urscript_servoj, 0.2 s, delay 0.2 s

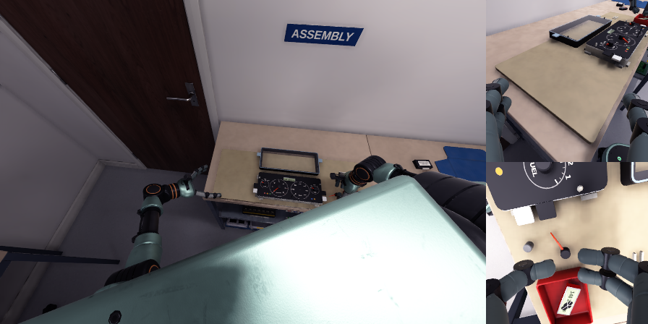R joints -41 61 97 53 -51 46, 251 -523 59, 5 -4 -100, 81 -58 7, 22, tips 0 -20 130, 12 19 131, -12 18 131. L joints 11 -4 57 66 -71 -16, 478 -6 78, 15 -89 -42, -99 -16 0, 126, tips 0 75 145, 12 -74 147, -12 -74 147. Torso joints 933. Base. Head -20 60. Camera 115 -26 828, 47 -17 -87, -34 -94 0
servoj([-0.7075, 1.0724, 1.6961, 0.9187, -0.8818, 0.8005]) # right
rq_move(210) # right
set_thumb([0.000, -0.020, 0.130]) # right
set_index([0.012, 0.019, 0.131]) # right
set_middle([-0.012, 0.018, 0.131]) # right
servoj([0.1956, -0.0632, 0.9880, 1.1545, -1.2379, -0.2855]) # left
rq_move(0) # left
set_thumb([0.000, 0.075, 0.145]) # left
set_index([0.012, -0.074, 0.147]) # left
set_middle([-0.012, -0.074, 0.147]) # left
set_torso([0.933])
set_base([0.000, 0.000, 0.0000])
set_head([-0.3501, 1.0456])

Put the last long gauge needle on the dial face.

servoj([-0.6309, 0.9579, 1.5794, 0.9118, -0.8927, 0.5766]) # right
set_middle([-0.012, 0.019, 0.131]) # right
servoj([0.1962, -0.0630, 0.9866, 1.1545, -1.2373, -0.2860]) # left
set_base([0.000, 0.000, -0.0001])
set_head([-0.3487, 1.0458])
